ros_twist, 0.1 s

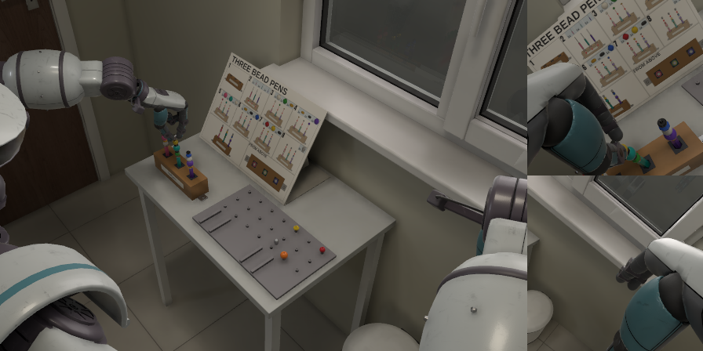R 594 -582 1175, -1 0 -100, 100 0 -1, 119, tips 21 -14 152, 30 130 154, 6 130 155. L 753 323 893, 4 -1 -100, -97 24 -4, 0, tips 21 -44 153, 24 -70 155, 9 -56 87. Base. Camera -16 -640 1823, 57 47 -67, 64 -77 0

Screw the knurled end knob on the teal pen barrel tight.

right_twist: {linear: {x: 0.000, y: 0.000, z: 0.000}, angular: {x: 0.00, y: 0.00, z: 0.00}}
right_gripper: {position: 0.119}
right_thumb: {thumb_x: 0.000, thumb_y: 0.000, thumb_z: 0.000}
right_index: {index_x: 0.000, index_y: 0.000, index_z: 0.000}
right_middle: {middle_x: 0.000, middle_y: 0.000, middle_z: 0.000}
left_twist: {linear: {x: 0.000, y: 0.000, z: 0.000}, angular: {x: 0.00, y: 0.00, z: 0.00}}
left_gripper: {position: 0.000}
left_thumb: {thumb_x: -0.009, thumb_y: -0.011, thumb_z: 0.005}
left_index: {index_x: 0.000, index_y: 0.000, index_z: 0.000}
left_middle: {middle_x: 0.000, middle_y: 0.000, middle_z: 0.000}
cmd_vel: {linear: {x: 0.000, y: 0.000}, angular: {z: 0.00}}
